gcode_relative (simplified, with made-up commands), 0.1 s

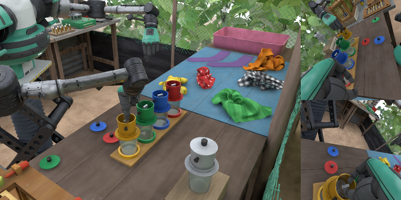R 471 -223 179, 0 0 -100, -36 93 0, 4, tips 15 33 124, 16 61 125, 6 43 74, -10 41 65, -22 39 59. L 508 196 221, 0 0 -100, 0 100 0, 5, tips 15 -32 124, 15 -61 125, 6 -44 74, -10 -40 66, -21 -39 60. Base. Camera 610 -924 649, -7 86 -51, 100 7 -1

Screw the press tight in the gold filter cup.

T1 G91 G1 X-0.3 Y-0.4 Z-0.1 A0.0 B0.1 C10.3 S3.7
T2 G91 G1 X0.0 Y0.0 Z0.0 A0.0 B0.0 C0.0 S5.1
